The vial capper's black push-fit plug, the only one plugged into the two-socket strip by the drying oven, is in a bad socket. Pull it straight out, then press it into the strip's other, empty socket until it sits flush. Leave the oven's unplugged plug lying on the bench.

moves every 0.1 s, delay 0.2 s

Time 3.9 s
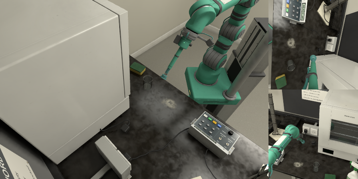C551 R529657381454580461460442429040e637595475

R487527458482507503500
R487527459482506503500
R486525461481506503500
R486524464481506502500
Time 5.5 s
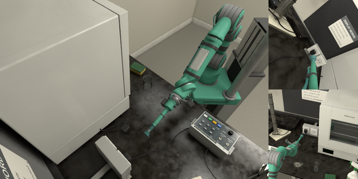C551 R507691330432519429458411517040e607611441

R489508488488504505500
R492506492491502504500
R494503495493501503500
R496501498495501502500
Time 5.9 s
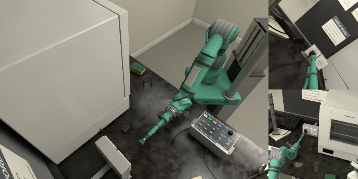C551 R503695325428503431464413533040e599621430

R499500499
R500499500
hold
hold
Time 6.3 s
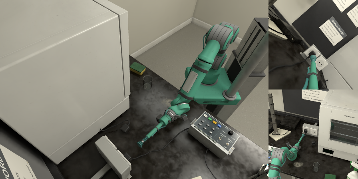C551 R502695324427500431466413536040e598624428

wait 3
R500498502
hold
R500498502
hold
hold
R499500499499500500460
R496501496
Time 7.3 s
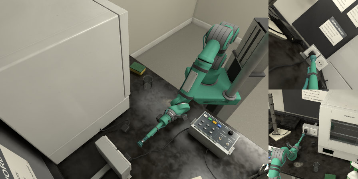C551 R502695324427500431466413536040e598624428

R491503491
R487504487
R485503485
R485500486
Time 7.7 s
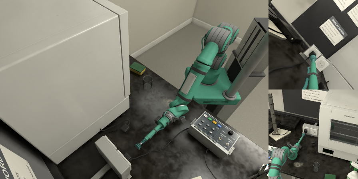C551 R498697320427500431466413537000e595627425

R487499489
R491499492
R493498494
R494498495
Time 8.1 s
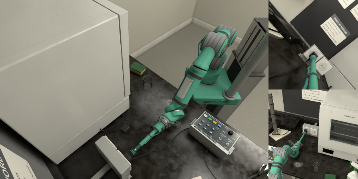C551 R493697314427500431466413537000e591630421

R495499497
R497500498
R498500499
R498500499
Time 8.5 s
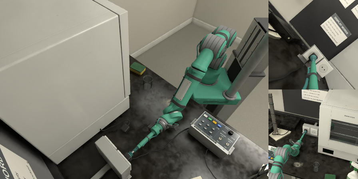C551 R491697313427499431466413537000e590632420

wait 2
R500499501
R502498503
R504498504
R506499506500500500500
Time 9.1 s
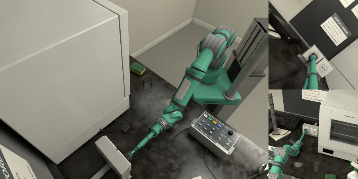C551 R491697313427500431466413537000e590631420

R508499509
R510499511
R511499511
R508499508
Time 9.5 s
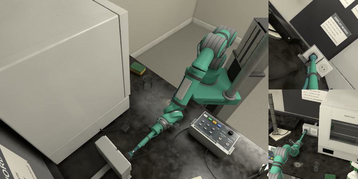C551 R492697314427500431466413536000e592630421

R504499507
R501500507
R497500510
R491501514
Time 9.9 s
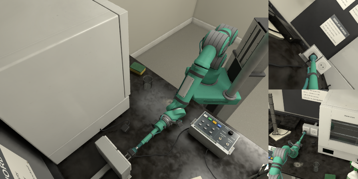C551 R496696318427500431466413537000e593628424

R484500518
R480499521
R478499522
R477500520
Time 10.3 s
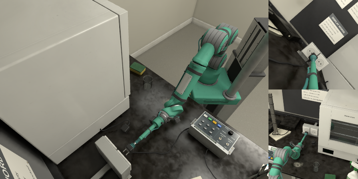C551 R491697325427500431466413536000e591628427

R480501515
R484500510
R489499504
R492499501
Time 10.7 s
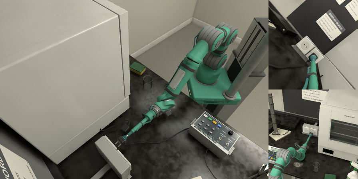C551 R482697333428500431466413536000e587628430

hold
hold
R498501499
hold
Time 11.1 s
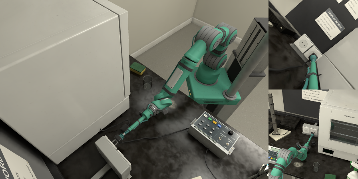C551 R480696334427500431465414536000e586628431

hold
R496501498
R494502496499500501500
R494502496
R495501496
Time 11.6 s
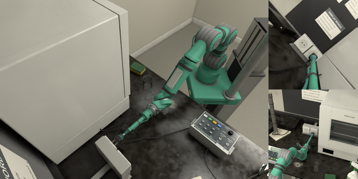C551 R479697333427500431465414537000e585629430

R494499495
R493499494
R492501493
R491501493
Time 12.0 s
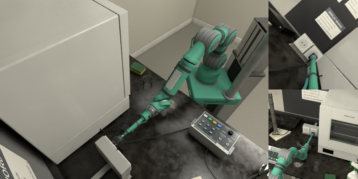C551 R478697331427499431466414537000e584630429

R489501491
R488501490
R487501489
R485501487500500501500
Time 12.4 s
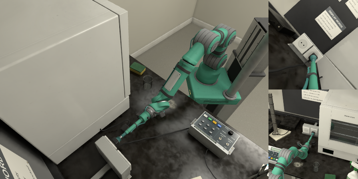C551 R476697330427500431465414537000e583631428

R484501486
R484501486
R484501486
R485501487
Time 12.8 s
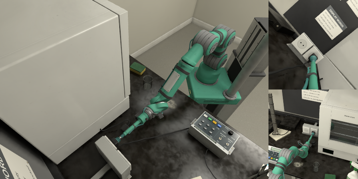C551 R474697328427500431465414537000e582633426

R487501489
R487501489
hold
hold
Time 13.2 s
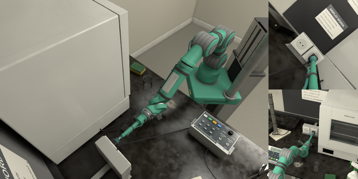C551 R472697326427500431465414537000e581633425

R492501493
R496501497
R498502499
R500502501
hold
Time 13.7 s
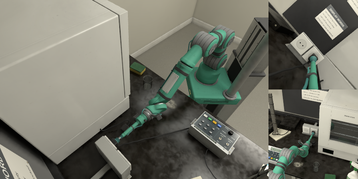C551 R472697326427500431465414537000e581633426

R500502501
hold
hold
R500502501500500501530
hold
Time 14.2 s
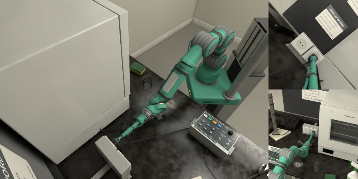C551 R473697327427500431466414537000e582633426

R499502500
hold
hold
R499502501
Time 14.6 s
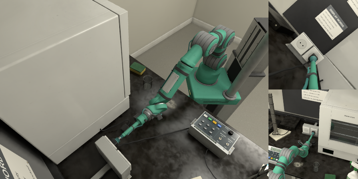C551 R473697327427500432466413537040e582632426

hold
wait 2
R502501502
R505501506
R511500512
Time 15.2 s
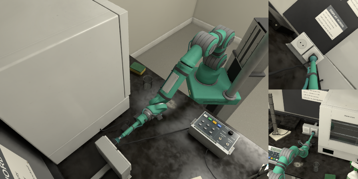C551 R473697327427499432466413537040e582632426

R517499517
R522493521
R525491523
R523488522
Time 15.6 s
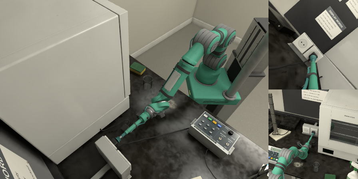C551 R478697332427499432466413537040e587628431

R518489518
R512490512
R507493507
R503496504
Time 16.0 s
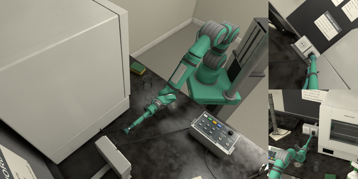C551 R487692341427499432466413537040e593622437

R501498502
hold
hold
hold
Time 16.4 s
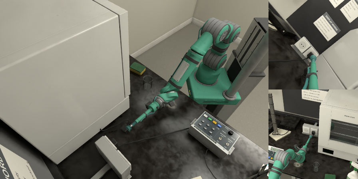C551 R489691342427499431466413537040e594622438

hold
hold
hold
hold
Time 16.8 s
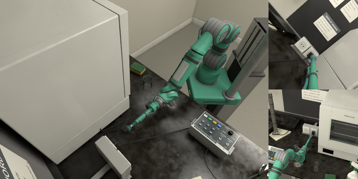C551 R489691342427499431466413537040e594622438

hold
hold
hold
hold
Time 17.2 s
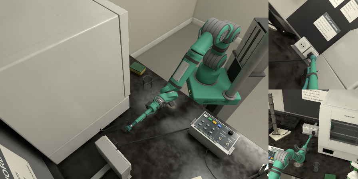C551 R489691342427499431466413537040e594622438

done
